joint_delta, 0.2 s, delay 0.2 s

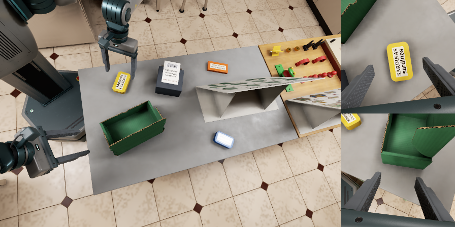R joints 92 33 -77 114 93 -70 7, 560 11 135, 13 51 -85, 97 -25 0, 70. L joints 90 75 -72 139 102 -86 5, 416 304 97, 13 -23 -96, -87 -50 0, 100. Torso joints 547. Base. Camera 775 119 769, -11 30 -95, 70 70 14

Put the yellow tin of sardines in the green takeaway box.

L408516455522390573492489 B500500500
